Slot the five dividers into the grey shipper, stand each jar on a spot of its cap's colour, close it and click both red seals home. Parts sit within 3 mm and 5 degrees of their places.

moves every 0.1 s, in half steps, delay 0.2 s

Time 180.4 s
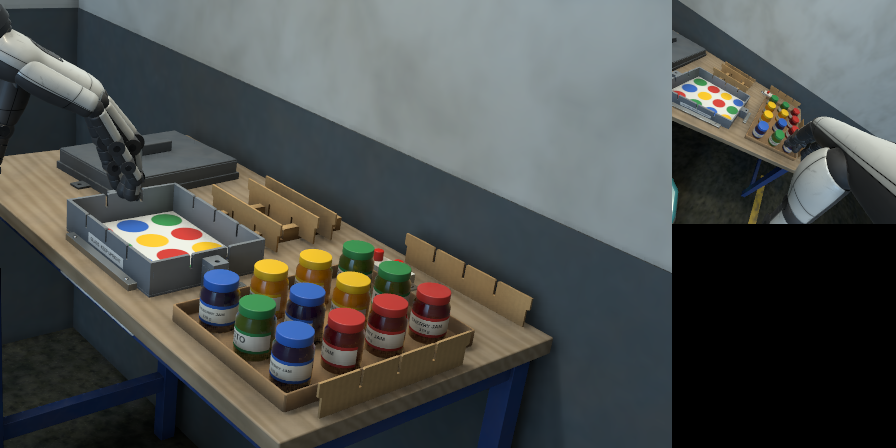C522 R428603512500600499588500548136t521485675i530648677m506649678r482650673l460647646e344528576

hold
R500500503 B499496500
B497484500
B494469500
R502500493 B491455500
B489447500
R500500497 B489444501
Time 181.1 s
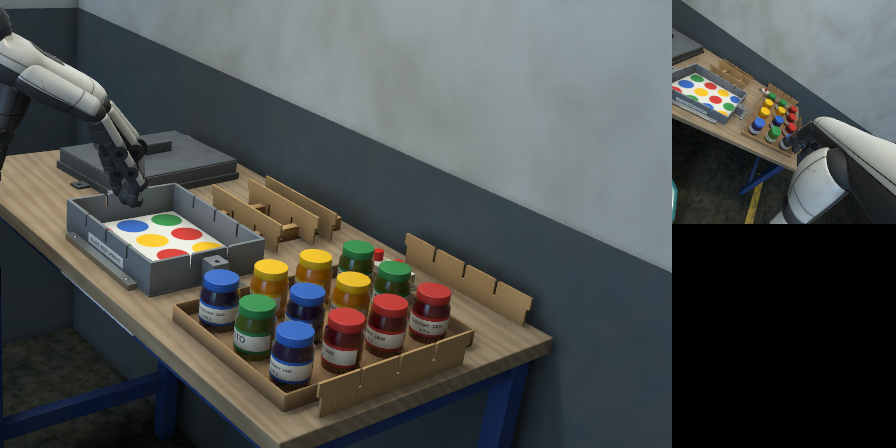C522 R432603501500600499588500548136t521485675i530648677m506649678r482650673l460647646e348528565

B490447501
B491456500
B493467500
B497482500
hold
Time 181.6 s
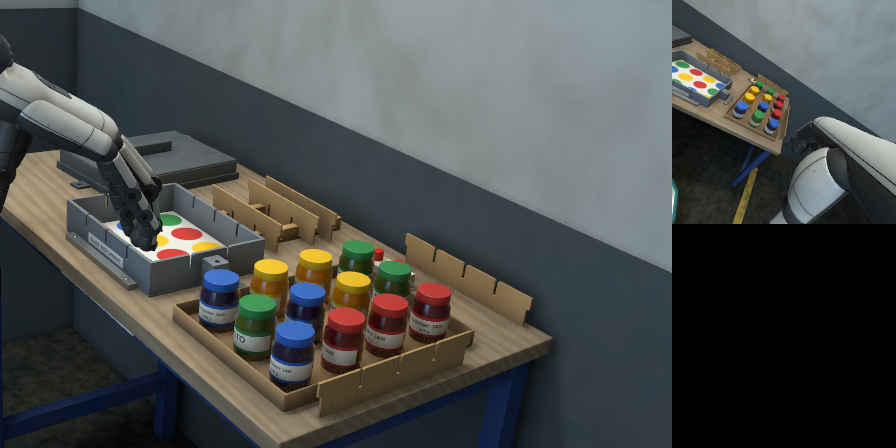C522 R440603474500600500588500548136t521484675i530648677m506649678r482650673l460647646e356528540

hold
hold
hold
hold
hold
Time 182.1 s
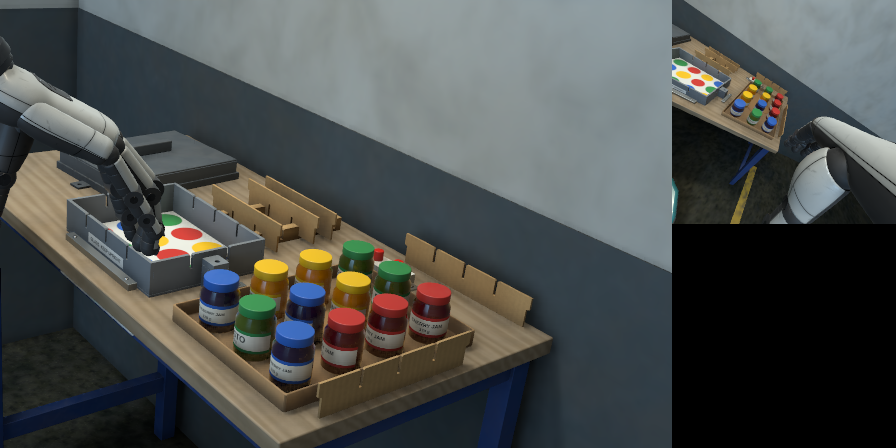C522 R441603474500600499588500548136t521484675i530648677m506649678r482650673l460647646e356528539

hold
hold
R500510503e500510500
R498526501e500526500
R500540500e500538500
R501548502e502542499
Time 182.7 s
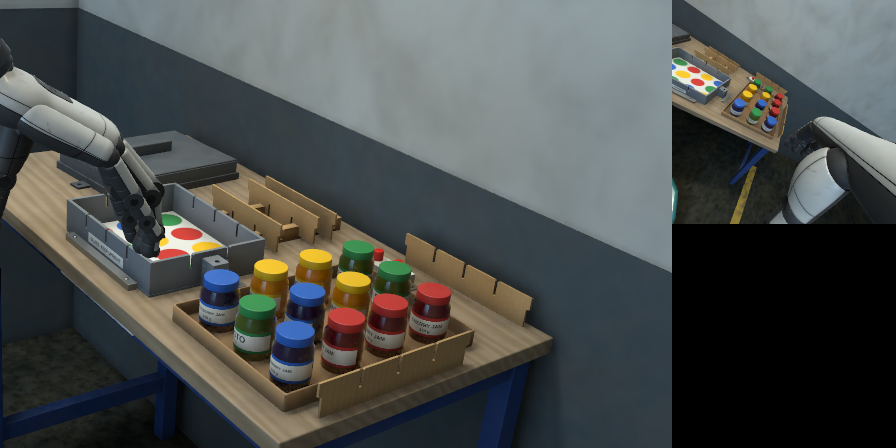C522 R441606474500600499588500548136t521484675i530648677m506649678r482650673l460647646e356530539

R500548503e500542500
R500542503e500542500
R498530501e498542501
R500514500e498530501
hold
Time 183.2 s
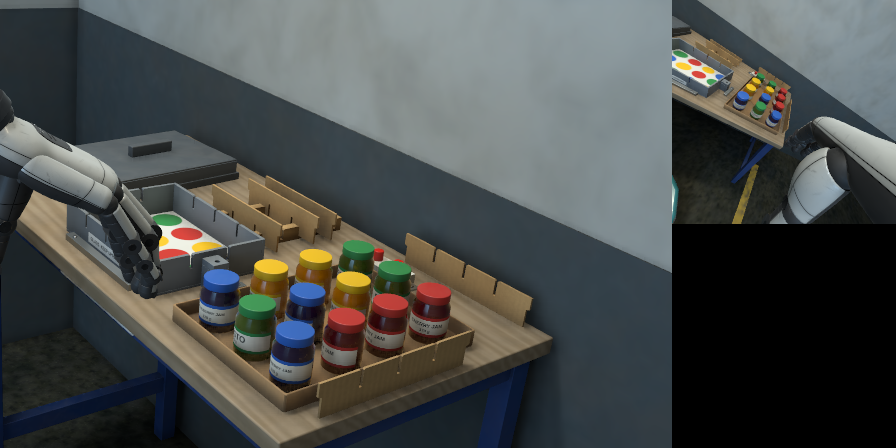C522 R441617474500600499588500548136t521484675i530648677m506649678r482650673l460647646e357542538

hold
R500502503
hold
hold
hold
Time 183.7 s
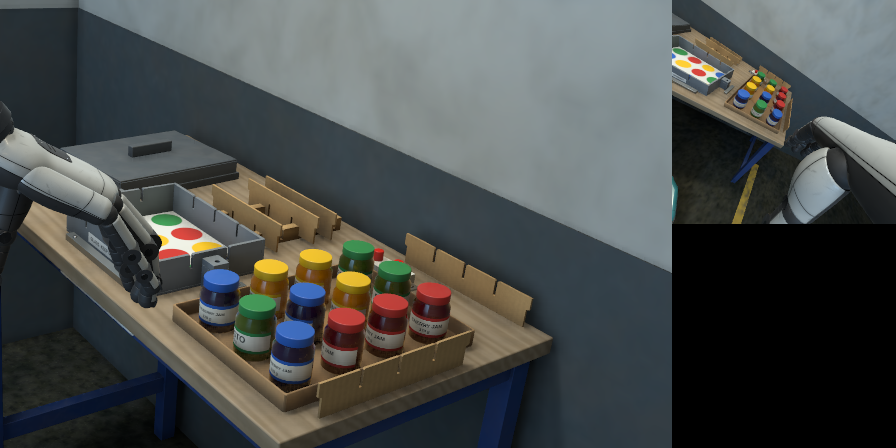C522 R441618474500600499588500548136t521484675i530648677m506649678r482650673l460647646e356543539

Ri501500500m501500500r500478502l501493503
Ri503500500m502500500r500439488l503462509
Ri503500500m503500500r503414448l509420487
Rr503438427l509420448
Rl505457436
Rr501498479
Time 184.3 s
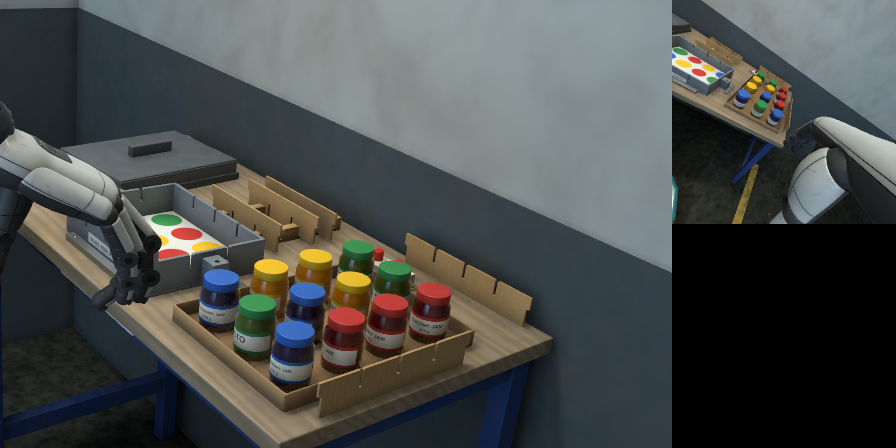C522 R441618474500600499588500548136t521484675i533648677m509649678r485558621l468562629e356543539

Rr501500496l500504487
Rt500501500i501496501m500498500r501501494l501501494
R516504511500506500500t500507501i501490501m500493500r500501494
R539508523500514500500t500512501i500486500m500488500
R563514538499522498500t500515501i500489500m500488500l500500499
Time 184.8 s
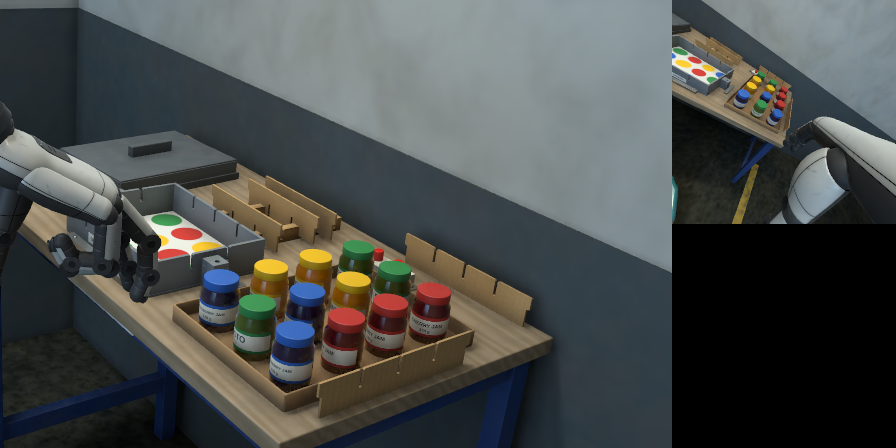C522 R441619474500600499588500548136t522485675i534645678m509648678r486557596l470556586e356543539

R580518548499530498500t500513500i500489500m500488500
R588520555498534497500t500512500i500487500m500488500
R590520555498534494500t500513500i500488500m500488500
R592520557498534494500t500513500i500489500m500488500
R592520554498534494500t500511500i500488500m500488500
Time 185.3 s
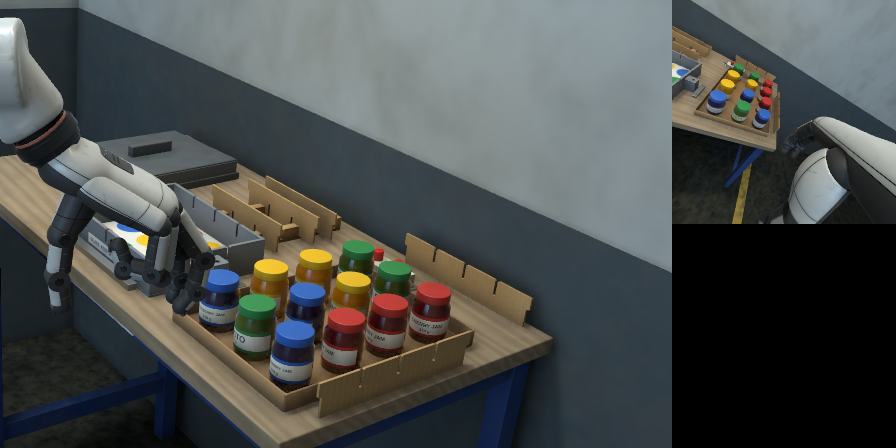C522 R460623485499600499597501525096t522507677i534623678m509627678r486557594l470555585e356543543

R591520552498532494500t500510500i500488500m500488500
R592520554498534494500t500509500i500488500m500488500
R589520553498534494500t500509500i500488500m500488500
R585518551498530494500t500509500i500488500m500488500
R581518549498528494500t500509500i500487500m500488500
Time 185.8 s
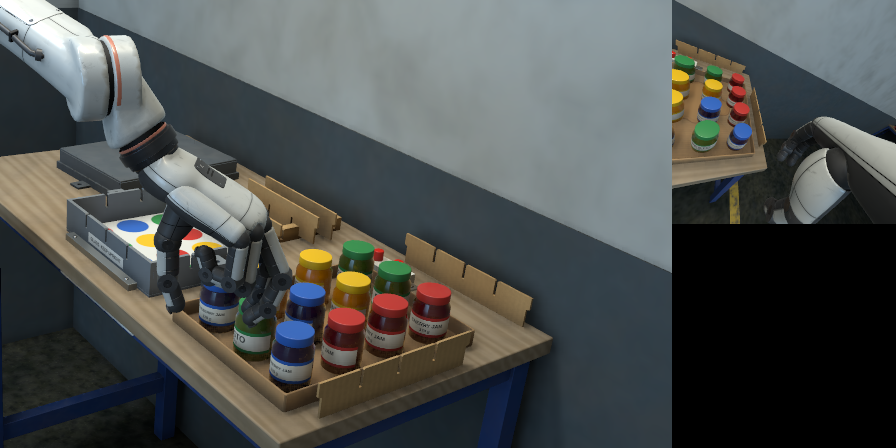C522 R487630501501600499600499490056t522526677i534601678m509605678r486557594l470555585e362543542

R581518549498530494500t500510500i500488500m500488500
R581518549498530494500t500510500i500494500m500489500
R584518550496530495500t500511500i500497500m500495500
R584518550496530495500t500500499i500498500
R588520552498532494500t501512496i499492497m500493497r500500498l500500498
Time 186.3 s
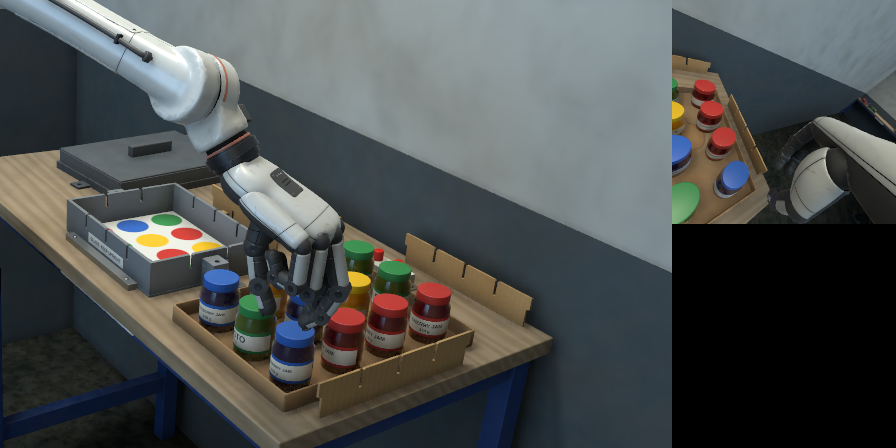C522 R507635512503600498594497466026t522540677i534587678m509588678r486557594l470555585e377547542

R591520552498534494500t500502500i500499500m500498500r500501500l501500500
R591520552498534497500r500500501
R590520551498532497500t499499502i501504501r500500501l500500501
R583518548498530497500t500506499i499498499m500497499r500500499l500500499
R571516542498526497500t500502500i500501500m501500500r500500499l501500500
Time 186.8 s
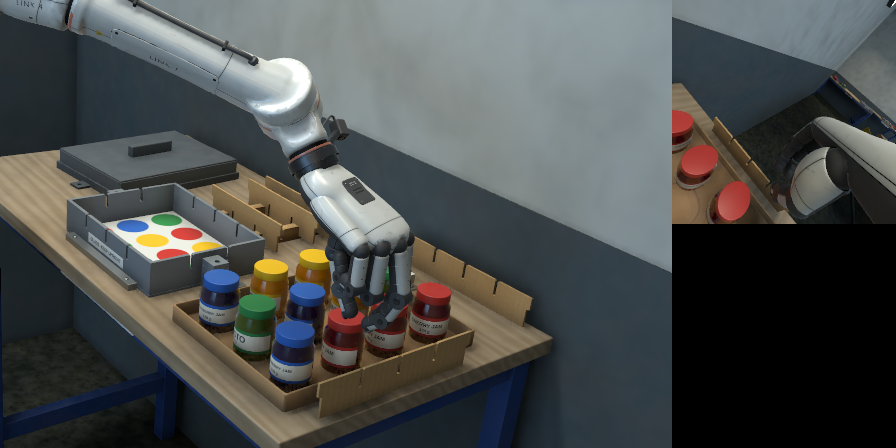C522 R534641527504600496577494437018t522545676i534585678m509586678r486557594l470555585e401559548

R553510531499518496500m500501500r499500500l501500500
R531506519499512496500r500500501l500500501
R513500508
R504498505
hold
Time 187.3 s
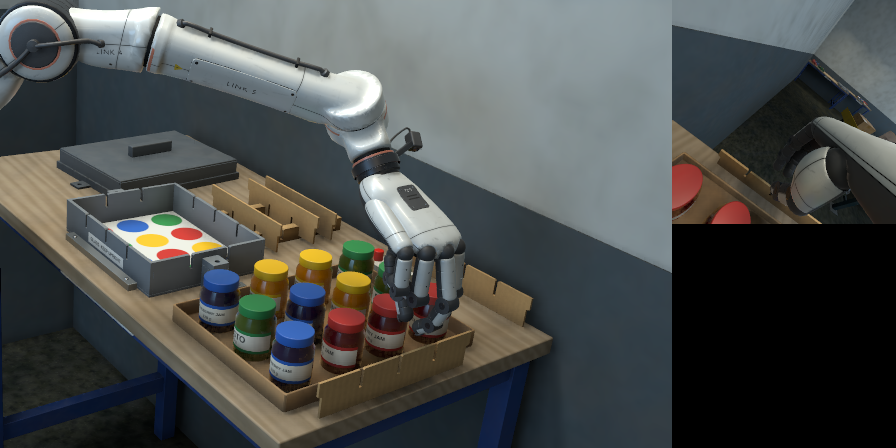C522 R546644534505600494566493426016t522548676i534586678m509586678r486557594l470555585e415571553

R497498500500500500500
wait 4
R497496500
hold
R496496501
hold
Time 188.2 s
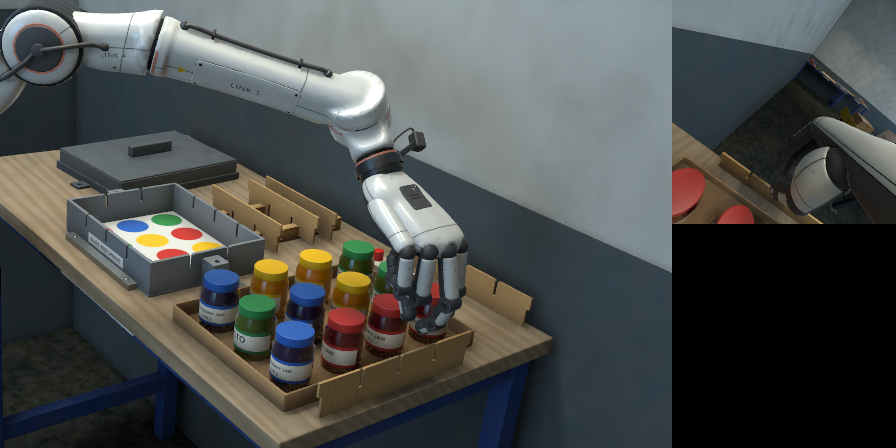C522 R547644535505600494566492426017t522548676i534586678m509586678r486557594l470555585e415571553

hold
R499500498
R496510495
R495520494
R495522494
R496516495
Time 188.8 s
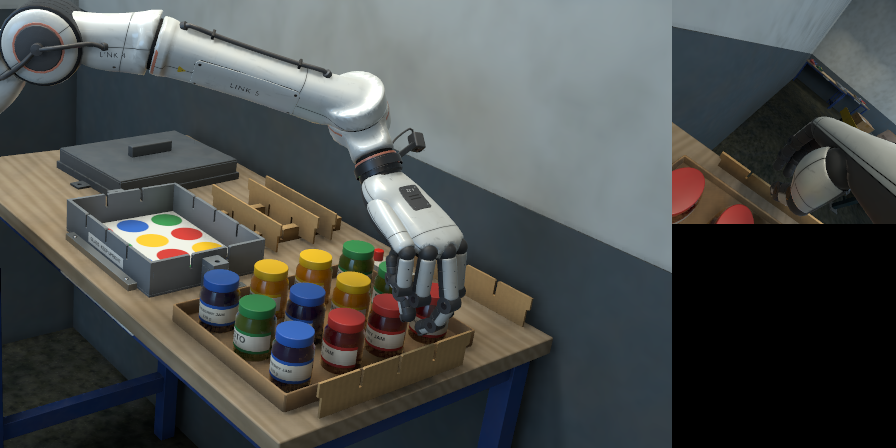C522 R546646534505600494566493426017t522548676i534586678m509586678r486557594l470555585e415571552

R498508497
R497500500
R497498500
hold
hold
R498512501
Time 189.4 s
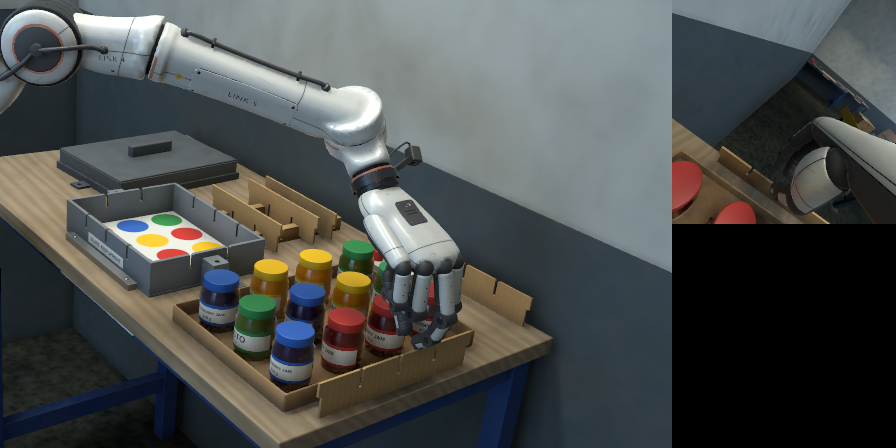C522 R546649533505600494566492426017t522548676i534586678m509586678r486557594l470555585e415571552

R498528501
R497536500
R497532500500500497500
R497526500
R496520501
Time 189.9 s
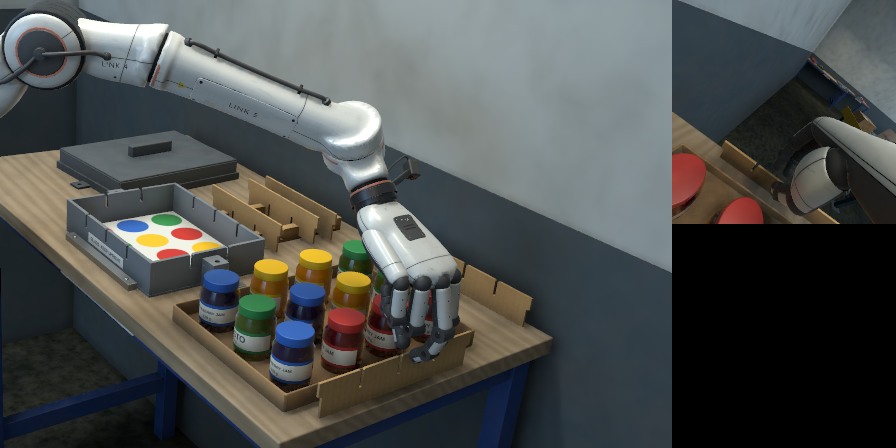C522 R546656533505600494566492426017t522548676i534586678m509586678r486557594l470555585e416572552

R498510501
R498502501
hold
Rt500502500i500497500m500497500
Rt500505500i500495500m500495500
Ri500495500m500495500
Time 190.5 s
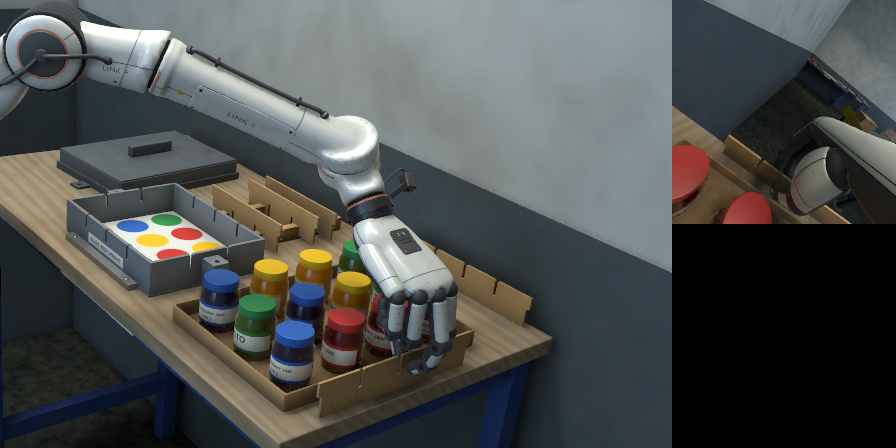C522 R546659533506600494566492426017t522548676i534586678m509586678r486557594l470555585e416572552

Rt500504500i500495500m500495500
Rt500504500i500495500m500495500
Rt500504500i500494500m500495500
Rt499504500i500495500m500495500
Rt500509497i499496498m500497498r500500498l500500498
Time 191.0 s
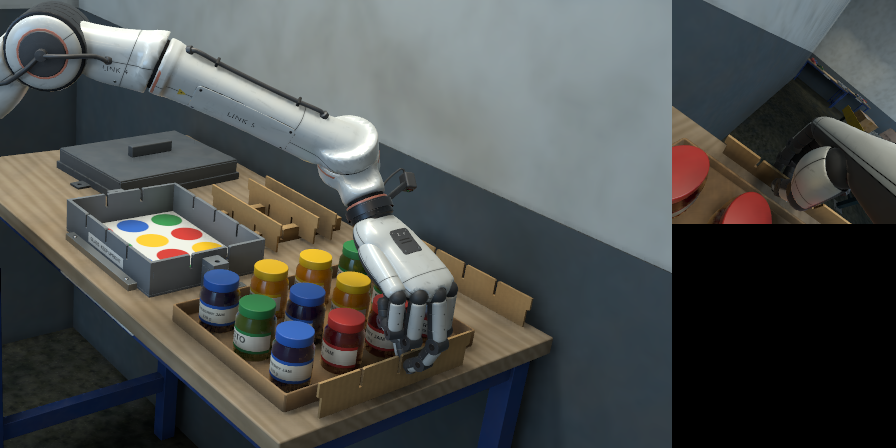C522 R546659533506600494566492426002t522554677i534578678m509577678r486557594l470555585e416572552

Rt502519493i497492496m499493496r500500496l501500496
Rt503527488i497488494m499489493r500500496l501501496
Rt503525490r500500496l501501496
Rt503525490i497486495m499487494r500500496l501501496
Rr500500496
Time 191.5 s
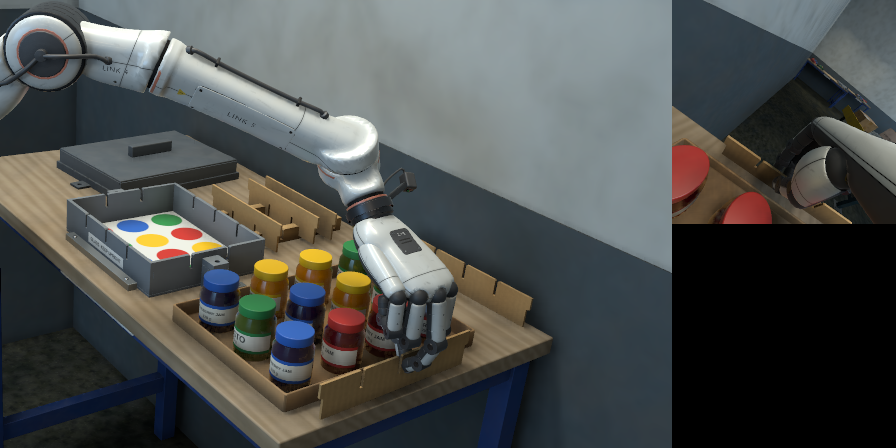C522 R546659533506600494566492426000t522557676i534576678m509576677r486557590l470556581e416572552

Rr500501496l500501497
Rt503526490r500501496l500501497
R497492500
R497472500r499501497l500501497
R498448501
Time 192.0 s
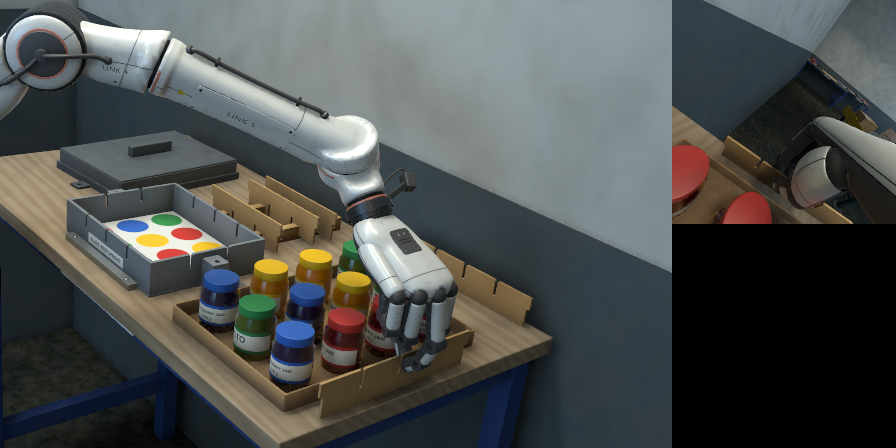C522 R546659533506600494566492426000t521556676i534575678m508575678r486558583l470558575e416572552

R498428501m500488494r499502498l500501498
R498420501
R491420504498498501500r500502498
R481424514498494501500
R456444535500484500500
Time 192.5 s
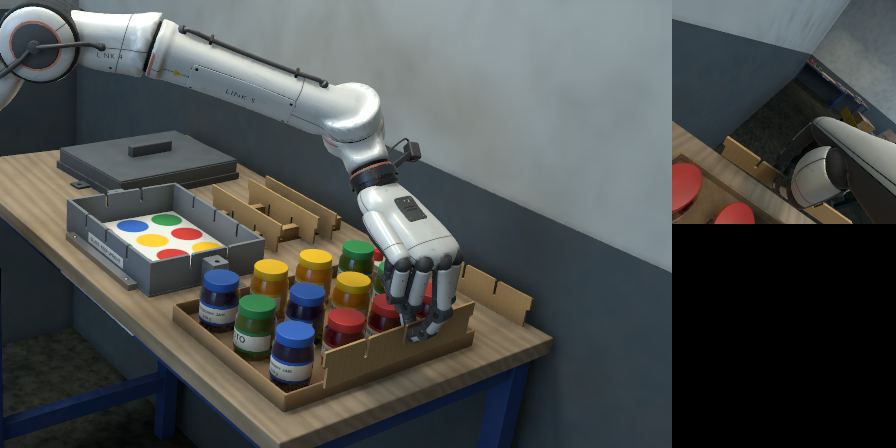C522 R545641533506600494567492426000t522556676i534575678m509575678r486560580l469559572e413569552

R432468553500474500500
R416486565500468500500
R412494570500466500500
R411498571500466500500
R412498570501466502500
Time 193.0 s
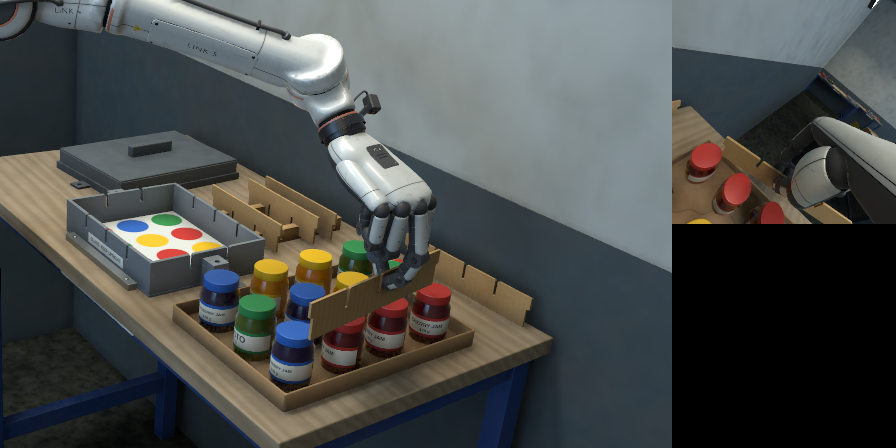C522 R528633548508600494582490444000t522556676i534575678m509575678r486560580l469559572e392553553

R411498568500466503500
R411498568501466502500
R414498569501466502500
R412498570501466502500
R412500570501464502500
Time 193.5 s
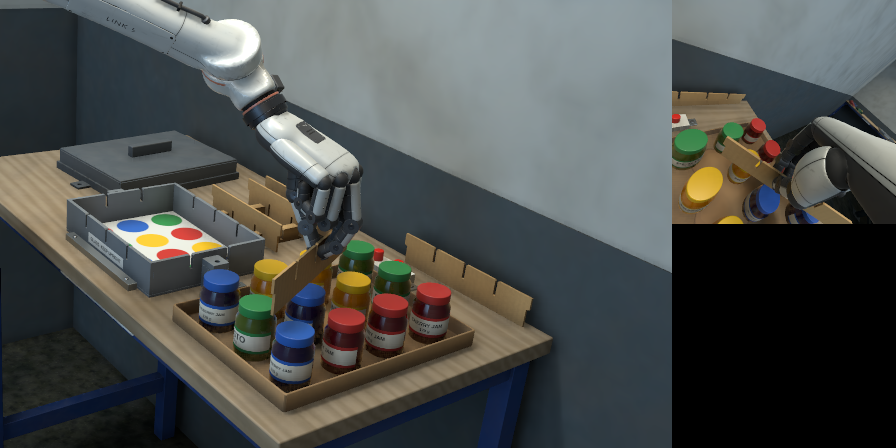C522 R505633567510599496596489473000t522556676i534575678m509575678r486560580l469559572e368544552

R412498570501464502500
R412498570501466504500
R414498569501466504500
R415500570502466503500
R414500571501464502500
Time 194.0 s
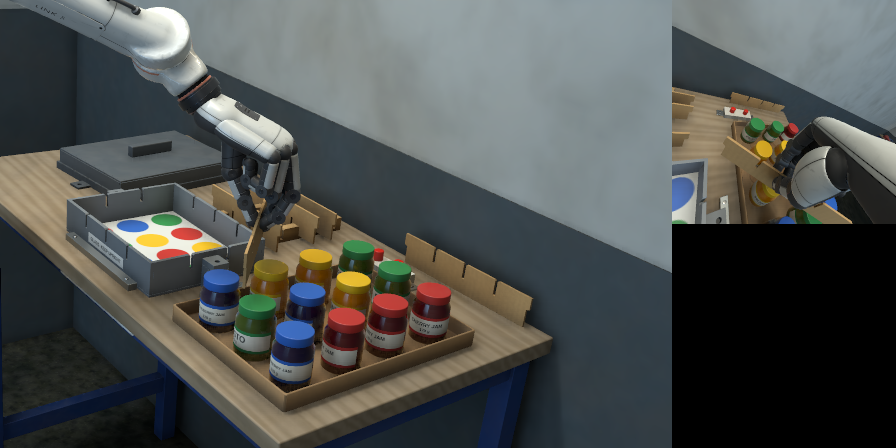C522 R483633584511599497599489502000t522556676i534575678m509575678r486560580l469559572e349542547

R414498571501464502500
R415498570502466503500
R415498570501466504500
R414500571501464504500
R415500570502464503500
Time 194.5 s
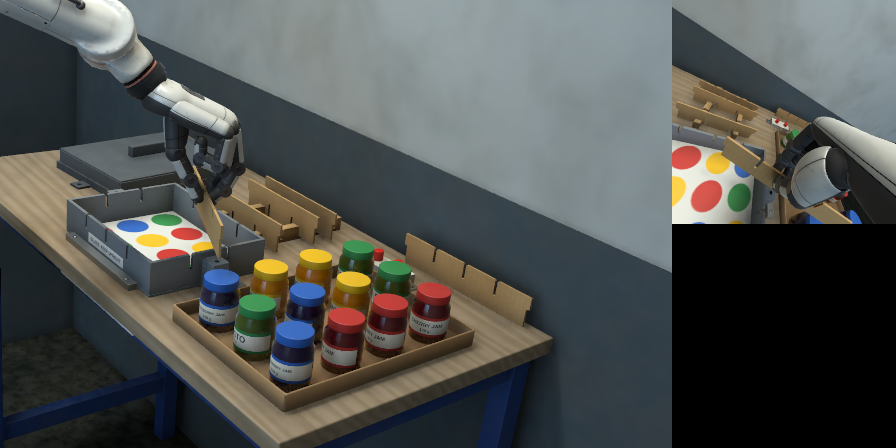C522 R460633603512599500594489534000t522556676i534575678m509575678r486560580l469559572e335544539

R415502570502466503500
R426510562501470504500
R442524550501476504500
R467532529502486503500
R487532512t504526490r499501499
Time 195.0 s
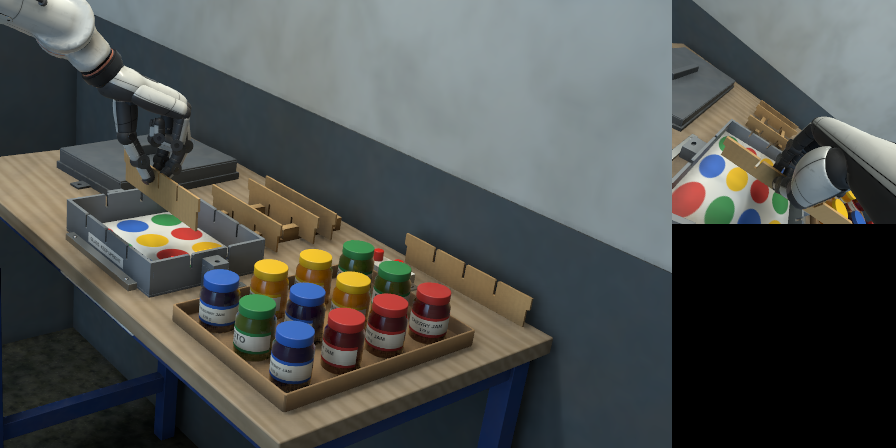C522 R437636621511599501578490561000t522556676i534575678m509575678r486560580l469559572e332546533

R498520501
hold
R500500500
hold
hold
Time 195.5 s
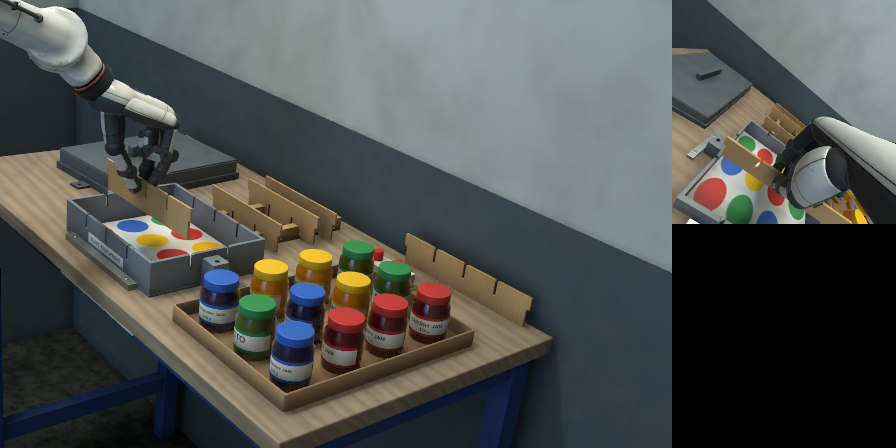C522 R435641623510599503577491563000t522556676i534575678m509575678r485561579l469559572e333545533

hold
hold
hold
R502500499
R503500498
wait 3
R502498496500496500500
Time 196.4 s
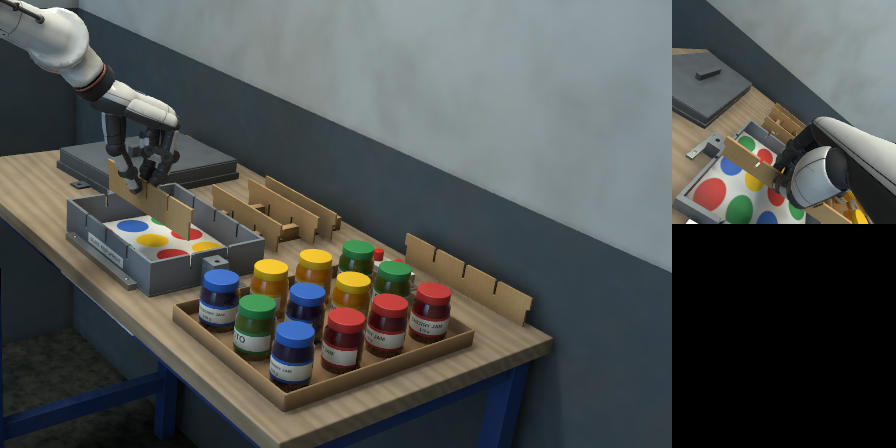C522 R436641622510599503577491563000t522556676i534575678m509575678r485561579l469559572e333545534

R504498492501494502500
R502502493503496500500
R502508496
R499514498
R499518498
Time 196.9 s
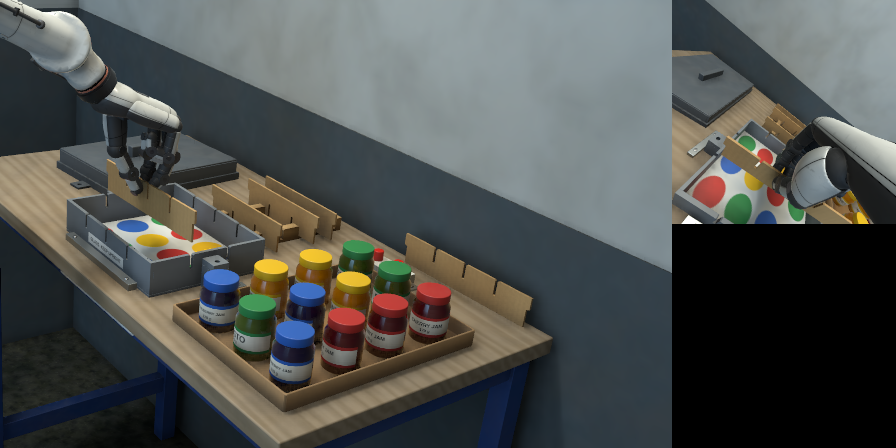C522 R436642622510599504575490565000t522556676i534575678m509575678r485561579l469559572e332545534

R499522498
R500522500
R500522500
R500520497
R500518497
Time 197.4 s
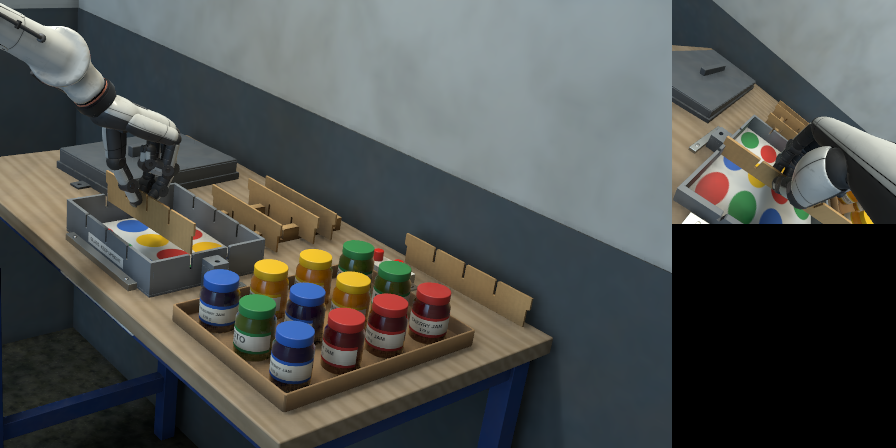C522 R436647622510599504575490565000t522556676i534575678m509575678r485561579l469559572e335544536

R500512500
R497510502
R495510504
R498512501
R500514500501500502500
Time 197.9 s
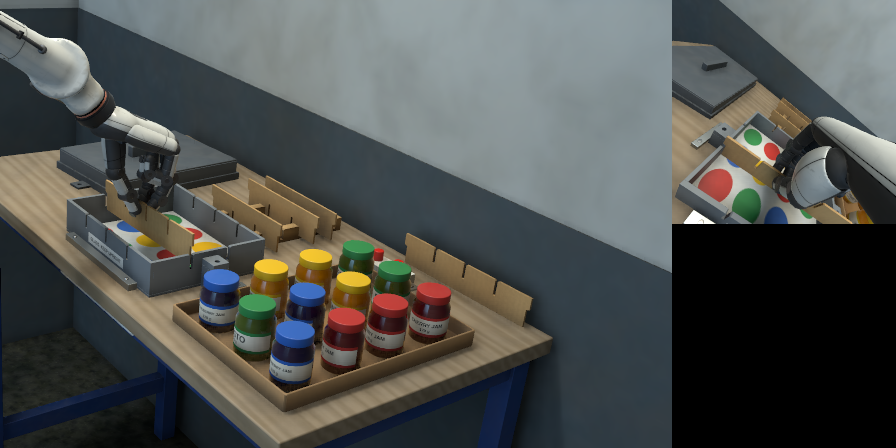C522 R436651622510599504575490565000t522556676i534575678m509575678r485561579l469559572e336544537

R500518497
R502520496504500502500
R502520496
R502516499504500502500
R502512499
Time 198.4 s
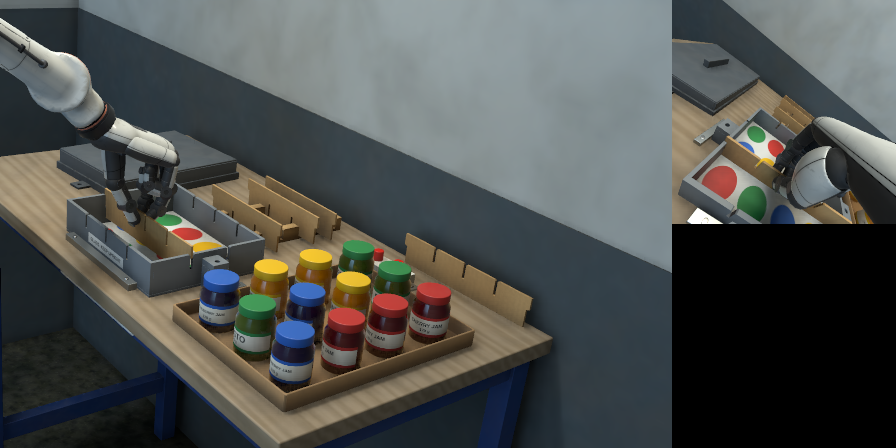C522 R436656622508599506575490565000t522556676i534575678m509575678r485561579l469559572e339543539

R500508497
hold
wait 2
Rt502513496i498493498m499494497
Rt499500500i500499500m500499500l500500501
Rt500499500i500501500m500501500l500500501
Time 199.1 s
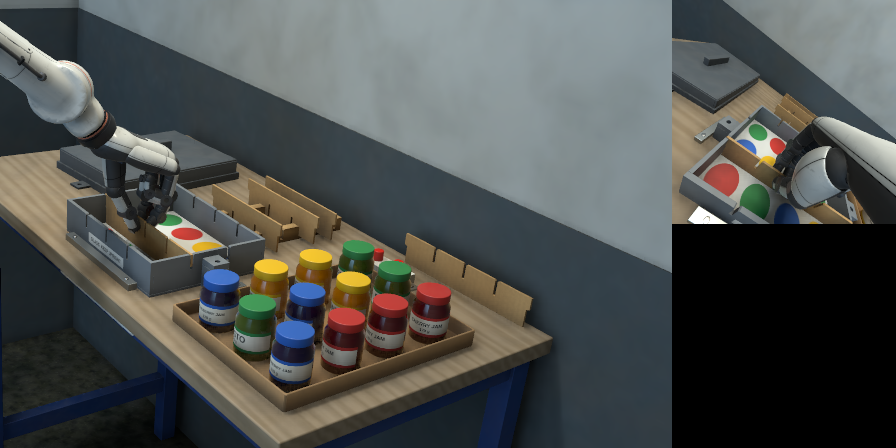C522 R436658622507599507575490565000t522555676i534576679m509575678r485561579l469559572e340543540

Rt500499500i500502500m500502500l501500500
Rt500499499i500502499m500502499l501500500
Rt500498500i500503500m500503500
Rt500494500i500507500m500506500r500498505l501498503
Rt500496500i500505500l501497505
Rt500498500r500498510l501498508
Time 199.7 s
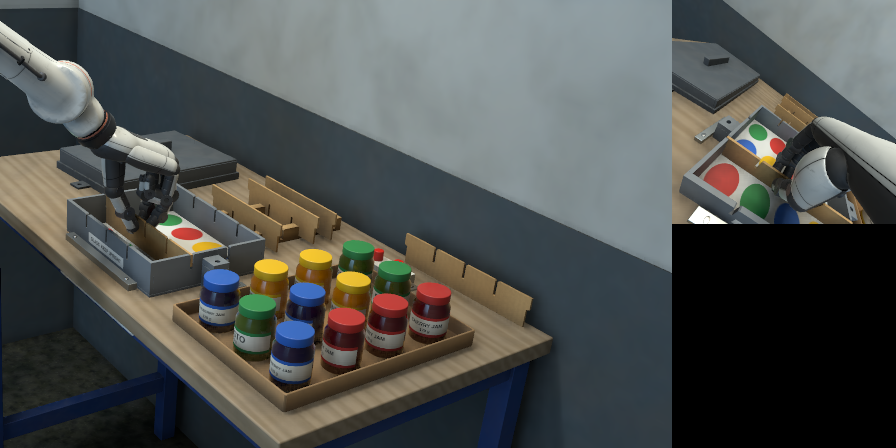C522 R436658622507599507575490565008t521551676i534581678m509581678r485560580l469558573e340543540

Ri500501500l501499505
Rr500501505
Rr500500503l501500502
Rl501500502
Rr500499502l500500503
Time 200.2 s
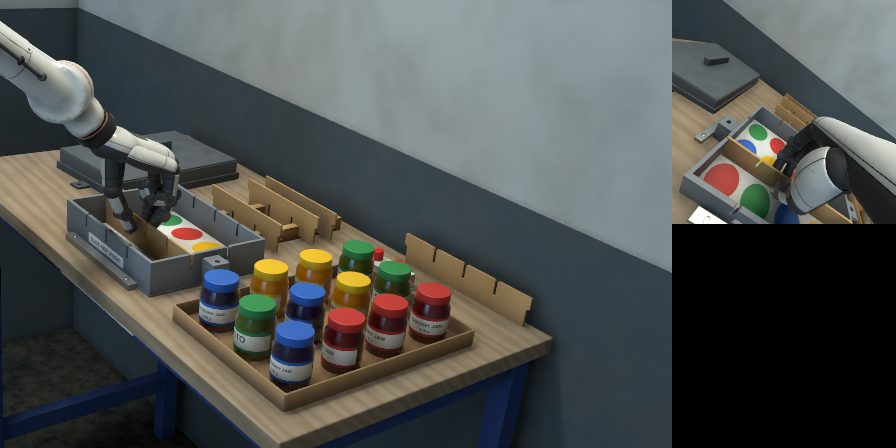C522 R436658622507599507575490565014t522549676i534584678m509584678r486558591l470556582e340543540

Rr500499502l500500502
R502484499
R502458499l501500501
R506436498t500497500i500503500m500504500
R513424498
R538436497502500496500
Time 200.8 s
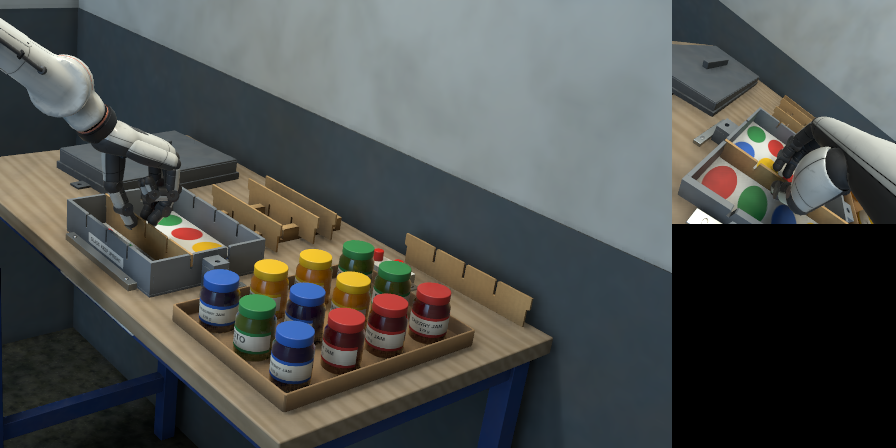C522 R436651622508599507575490565015t521548676i534585678m509585678r486557594l470556585e336544537

R571462495507498492500
R594488493508498491500
R601498492507500490500
R603500491509502488500
R603500488510502487500
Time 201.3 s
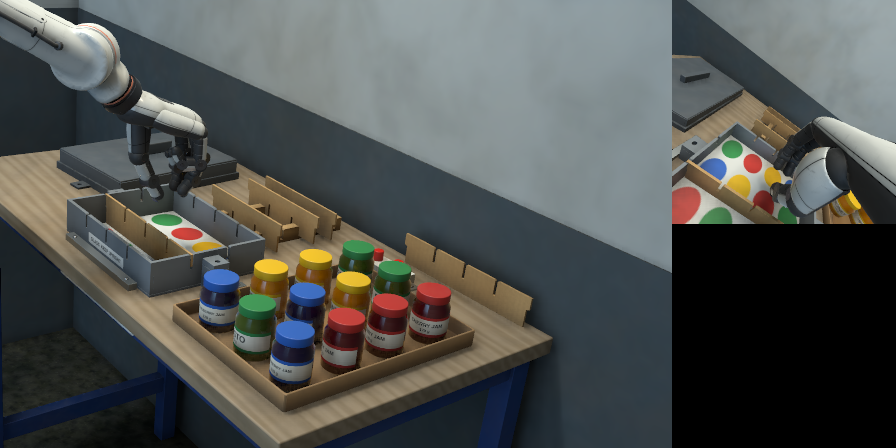C522 R453641621512599511574483565020t521546676i534587678m509588678r486557594l470556585e342543544

R603500488509500486500
R607500490509500486500
R608502492509502486500
R612500490509502486500
R612500490509502486500
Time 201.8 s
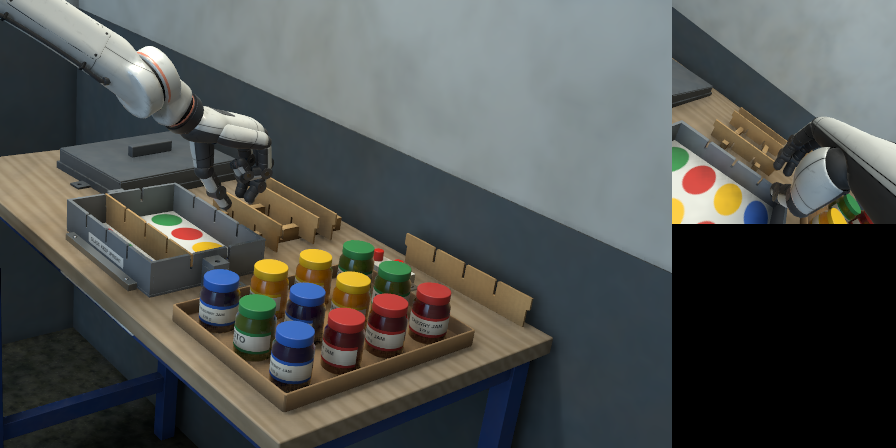C522 R481641619522596519572471564020t521546676i534587678m509588678r486557594l470556585e363543552

R612498490512502486500
R610500491512502486500
R613500488511500484500
R612500490511500484500
R612500490511502484500
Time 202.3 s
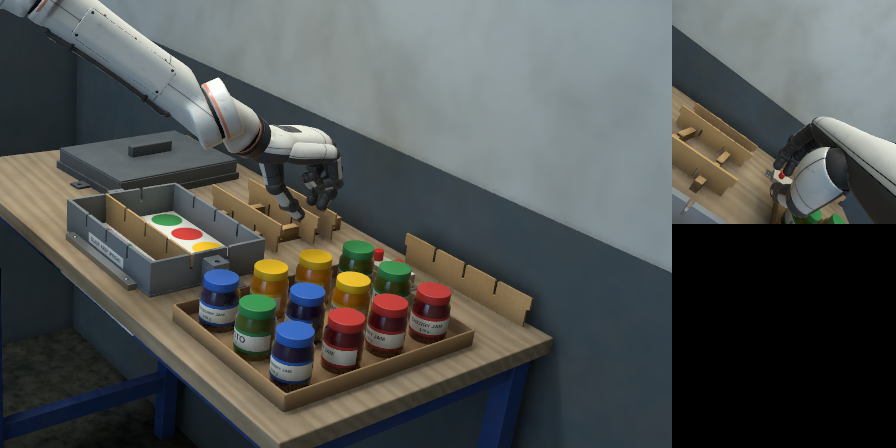C522 R515641618532590528567457560020t521546676i534587678m509588678r486557594l470556585e386550556

R610500491509502486500
R610500491509502486500
R610500491511502484500
R610502491511502484500
R607504490512502486500
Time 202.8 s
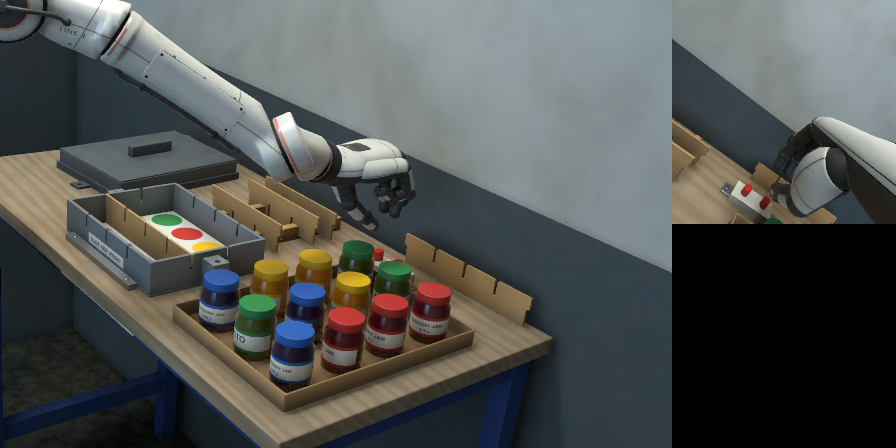C522 R542641616541584535563446557020t521546676i534587678m509588678r486557594l470556585e408564557

R596512491510502487500
R577520493508502487500
R548528497
R522530499504502495500
R506518501
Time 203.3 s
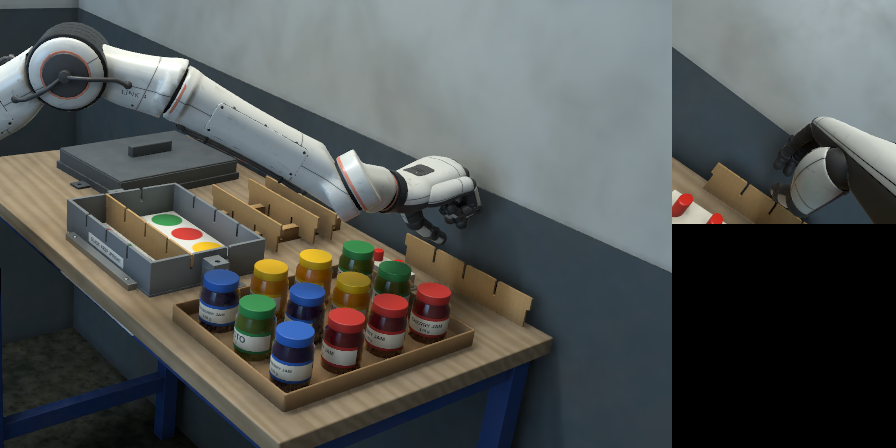C522 R568644615548577541557437552020t521546676i534587678m509588678r486557594l470556585e425583556

hold
R497498500
hold
hold
hold
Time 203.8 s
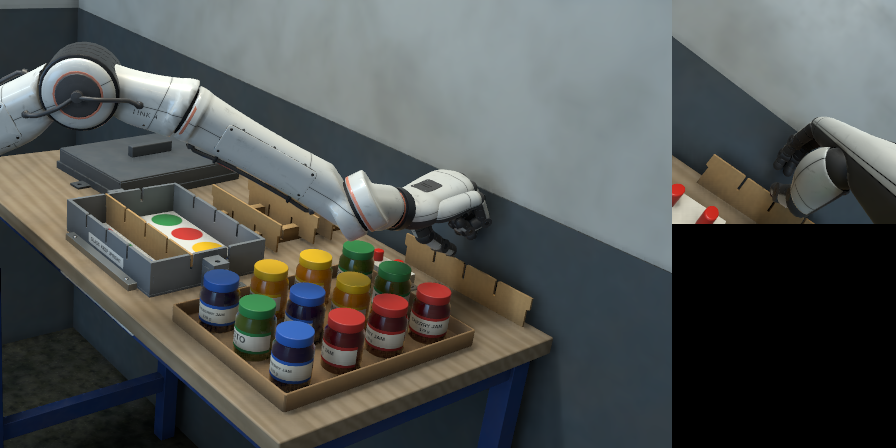C522 R569648615550576542556435551020t521546676i534587678m509588678r486557594l470556585e426585557

hold
hold
R496498501
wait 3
R500516503500498500500
R502536506
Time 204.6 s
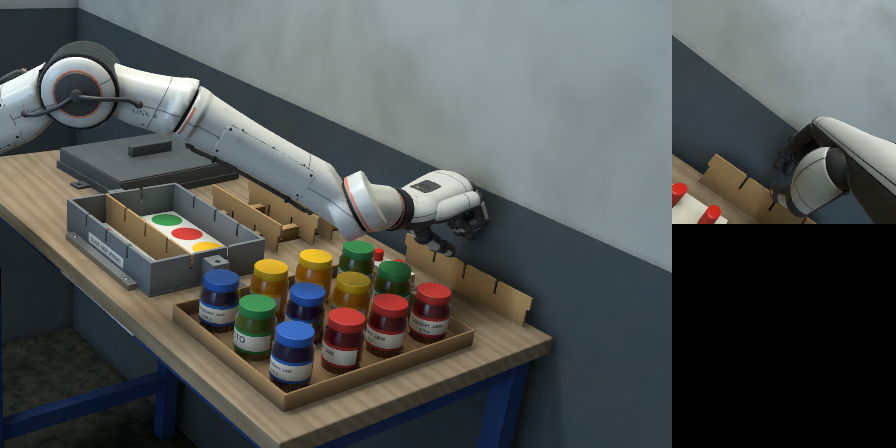C522 R569648615550576542556435551020t521546676i534587678m509588678r486557594l470556585e425585557

R501550504
R498544501
R497538500
R497530500
R497518500
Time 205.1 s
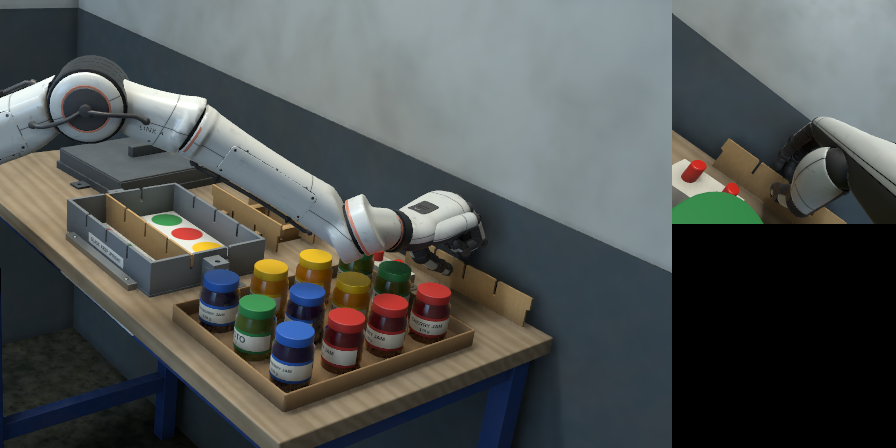C522 R570659616549576542556435552020t521546676i534587678m509588678r486557594l470556585e429591557

hold
hold
Rt500503500i500497500m500497500
Rt500505500i500494500m500495500
Rt500505500i500494500m500495500
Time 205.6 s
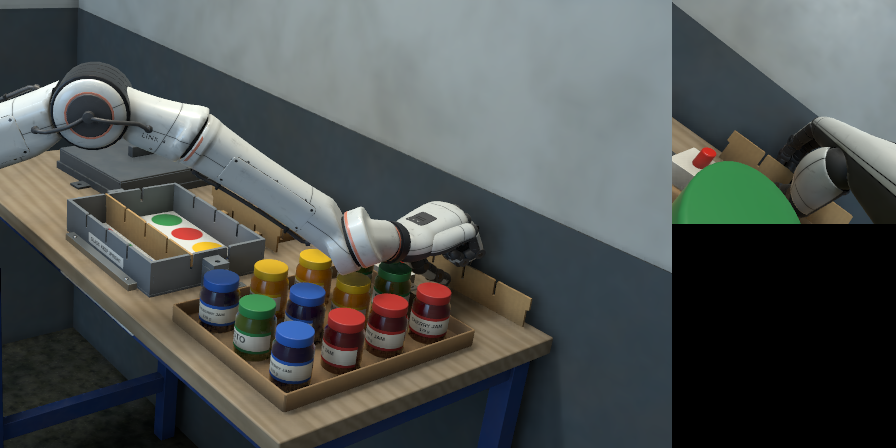C522 R570662616549576542556435551019t521546676i534586678m509587678r486557594l470556585e429592557

Rt500504500i500494500m500495500
Rt500504500i500494500m500495500
Rt500504500i500494500m500495500
Rt500504500i500495499m500495500
Rt500501500i499498499m500499500
